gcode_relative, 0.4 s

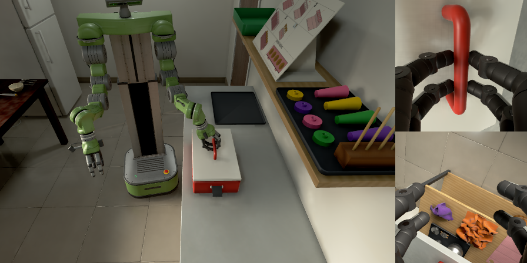R 666 -196 951, 37 7 -93, -91 -17 -38, 76, tips 18 -46 147, 18 46 146, -18 46 146, -18 -46 146. L 599 384 935, 7 43 -90, 16 89 44, 11, tips 18 13 146, 18 -14 146, -18 -14 146, -18 13 145. Base. Camera 1472 103 1796, -75 16 -64, 20 98 1

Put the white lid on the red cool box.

T1 G91 G1 X0.0 Y0.0 Z0.0 A0.0 B0.0 C0.0 S76.5
T2 G91 G1 X-0.2 Y-1.0 Z-11.9 A0.1 B0.2 C0.0 S0.0
